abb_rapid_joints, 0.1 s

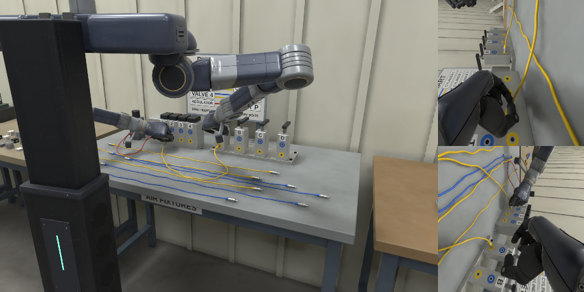R joints 75 92 -124 116 -15 -8 32, 479 -223 995, 76 -13 -64, 17 98 0, 12, tips 17 28 107, 17 66 108, 7 43 74, -10 40 66, -21 39 59. L joints 34 59 -98 54 -26 29 28, 642 58 887, 73 -27 -63, 18 96 -21, 0, tips 18 -38 105, 19 -51 106, 7 -44 64, -10 -40 58, -22 -41 52. Torso joints 647. Base. Camera -701 -522 1366, 92 23 -33, 24 -97 0
T_ROB_R: MoveAbsJ [75.3,92.0,-123.9,115.9,-14.7,-7.9,32.2], vmax, fine, tool0;
T_ROB_R: g_MoveTo 11.9;
T_ROB_R: Set_thumb [16.9,28.0,106.6];
T_ROB_R: Set_index [17.3,66.4,107.9];
T_ROB_R: Set_middle [6.6,43.3,73.8];
T_ROB_R: Set_ring [-9.9,39.9,65.8];
T_ROB_R: Set_little [-21.4,39.2,59.5];
T_ROB_L: MoveAbsJ [33.5,59.2,-98.0,54.4,-26.3,29.2,27.8], vmax, fine, tool0;
T_ROB_L: g_MoveTo 0.0;
T_ROB_L: Set_thumb [18.3,-38.0,104.9];
T_ROB_L: Set_index [19.3,-51.5,106.4];
T_ROB_L: Set_middle [6.5,-44.0,64.5];
T_ROB_L: Set_ring [-10.0,-40.4,57.6];
T_ROB_L: Set_little [-21.5,-40.7,52.1];
Set_torso [647.1];
Set_base [0.0,0.0,0.0];

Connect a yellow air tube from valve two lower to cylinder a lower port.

T_ROB_R: MoveAbsJ [75.3,92.0,-123.9,115.8,-14.7,-7.9,32.2], vmax, fine, tool0;
T_ROB_R: g_MoveTo 12.0;
T_ROB_R: Set_index [17.1,66.7,107.7];
T_ROB_R: Set_middle [6.6,43.4,73.9];
T_ROB_R: Set_ring [-9.9,40.3,66.1];
T_ROB_R: Set_little [-21.1,39.2,59.5];
T_ROB_L: MoveAbsJ [33.4,59.5,-97.8,54.3,-26.2,28.9,27.8], vmax, fine, tool0;
T_ROB_L: g_MoveTo 7.7;
T_ROB_L: Set_thumb [17.3,-29.0,105.9];
T_ROB_L: Set_index [17.3,-65.5,107.5];
T_ROB_L: Set_middle [6.5,-44.0,69.5];
T_ROB_L: Set_ring [-9.6,-40.7,62.0];
T_ROB_L: Set_little [-21.5,-39.7,56.1];
Set_base [0.1,0.0,0.0];
